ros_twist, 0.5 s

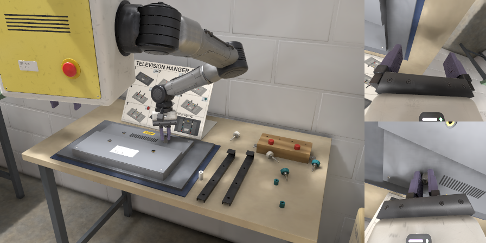R 389 -133 866, -27 -10 -96, -34 94 0, 15. L 400 299 959, 0 0 -100, 0 100 0, 94. Base. Camera -749 -486 1531, 87 22 -45, 24 -97 -1

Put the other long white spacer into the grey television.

right_twist: {linear: {x: 0.000, y: 0.000, z: 0.010}, angular: {x: 0.00, y: 0.00, z: 0.00}}
right_gripper: {position: 0.030}
left_twist: {linear: {x: 0.000, y: 0.000, z: 0.000}, angular: {x: 0.00, y: 0.00, z: 0.00}}
left_gripper: {position: 0.094}
cmd_vel: {linear: {x: 0.000, y: 0.000}, angular: {z: 0.000}}
